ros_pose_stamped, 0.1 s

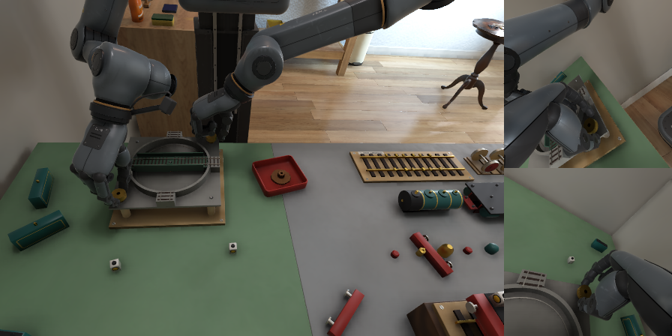R 532 -271 79, 1 0 -100, 87 -49 0, 8, tips 16 30 123, 25 64 125, 6 45 64, -14 43 57. L 375 -85 78, 1 1 -100, 8 100 1, 18, tips 17 -23 123, 26 -70 125, 6 -44 75, -13 -40 66. Base. Camera 903 -113 510, -68 18 -71, 17 98 9
right_pose: {position: {x: 0.5316, y: -0.2711, z: 0.0787}, orientation: {x: -0.863, y: -0.506, z: -0.003, w: 0.000}}
right_gripper: {position: 0.0083}
right_thumb: {thumb_x: 0.0160, thumb_y: 0.0297, thumb_z: 0.1235}
right_index: {index_x: 0.0250, index_y: 0.0638, index_z: 0.1245}
right_middle: {middle_x: 0.0056, middle_y: 0.0452, middle_z: 0.0638}
right_ring: {ring_x: -0.0135, ring_y: 0.0426, ring_z: 0.0565}
left_pose: {position: {x: 0.3748, y: -0.0855, z: 0.0784}, orientation: {x: 0.039, y: 0.999, z: 0.005, w: 0.003}}
left_gripper: {position: 0.0179}
left_thumb: {thumb_x: 0.0166, thumb_y: -0.0226, thumb_z: 0.1234}
left_index: {index_x: 0.0256, index_y: -0.0699, index_z: 0.1249}
left_middle: {middle_x: 0.0056, middle_y: -0.0440, middle_z: 0.0748}
left_ring: {ring_x: -0.0131, ring_y: -0.0403, ring_z: 0.0665}
base: {forward: 0.0000, left: 0.0000, turn_left: 0.000}

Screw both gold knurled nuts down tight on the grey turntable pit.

right_pose: {position: {x: 0.5308, y: -0.2716, z: 0.0787}, orientation: {x: -0.924, y: -0.383, z: 0.001, w: -0.002}}
right_gripper: {position: 0.0000}
right_thumb: {thumb_x: 0.0188, thumb_y: 0.0451, thumb_z: 0.1186}
right_index: {index_x: 0.0241, index_y: 0.0494, index_z: 0.1196}
right_middle: {middle_x: 0.0056, middle_y: 0.0448, middle_z: 0.0640}
right_ring: {ring_x: -0.0134, ring_y: 0.0427, ring_z: 0.0564}
left_pose: {position: {x: 0.3765, y: -0.0845, z: 0.0783}, orientation: {x: -0.105, y: 0.994, z: 0.002, w: 0.006}}
left_gripper: {position: 0.0151}
left_thumb: {thumb_x: 0.0166, thumb_y: -0.0256, thumb_z: 0.1234}
left_index: {index_x: 0.0251, index_y: -0.0664, index_z: 0.1249}
left_middle: {middle_x: 0.0056, middle_y: -0.0441, middle_z: 0.0750}
left_ring: {ring_x: -0.0133, ring_y: -0.0404, ring_z: 0.0660}
base: {forward: -0.0001, left: 0.0000, turn_left: -0.001}
